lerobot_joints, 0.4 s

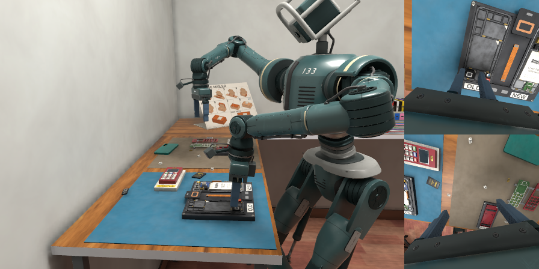R joints -19 121 20 122 -66 73 -141, 362 -324 199, 1 0 -100, 0 -100 0, 110. L joints 87 47 -102 113 -103 72 -136, 432 168 49, 12 -6 -99, -42 -91 0, 31. Torso joints 377. Base. Camera 756 898 429, -30 -92 -23, -95 32 -4
{"right_j1.pos": -19.3, "right_j2.pos": 121.0, "right_j3.pos": 19.6, "right_j4.pos": 121.7, "right_j5.pos": -65.8, "right_j6.pos": 72.7, "right_j7.pos": -141.3, "right_grip.pos": 100, "left_j1.pos": 87.3, "left_j2.pos": 46.9, "left_j3.pos": -102.0, "left_j4.pos": 113.0, "left_j5.pos": -102.6, "left_j6.pos": 72.3, "left_j7.pos": -136.1, "left_grip.pos": 28, "t1.pos": 377.4, "forward.pos": 0.0, "left.pos": 0.0, "turn_left.pos": 0.0}

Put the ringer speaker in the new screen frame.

{"right_j1.pos": -19.3, "right_j2.pos": 121.0, "right_j3.pos": 19.6, "right_j4.pos": 121.7, "right_j5.pos": -65.8, "right_j6.pos": 72.7, "right_j7.pos": -141.3, "right_grip.pos": 100, "left_j1.pos": 87.0, "left_j2.pos": 46.8, "left_j3.pos": -102.2, "left_j4.pos": 112.6, "left_j5.pos": -102.8, "left_j6.pos": 72.0, "left_j7.pos": -136.7, "left_grip.pos": 28, "t1.pos": 377.4, "forward.pos": 0.0, "left.pos": 0.1, "turn_left.pos": 0.0}
